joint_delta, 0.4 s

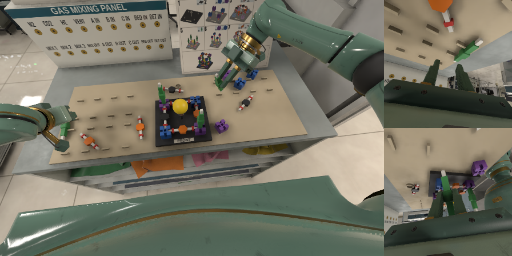R joints 79 38 -78 75 147 -101 126, 500 -152 1003, -29 56 -78, -89 -46 0, 21. L joints 65 80 -86 128 49 -75 -74, 444 393 953, 60 20 -77, -31 95 0, 37. Torso joints 370. Base. Camera 120 -7 1388, 47 -5 -88, -11 -99 0

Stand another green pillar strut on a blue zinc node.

R429534547585470690532479 L417585460470117751539500 B500500500
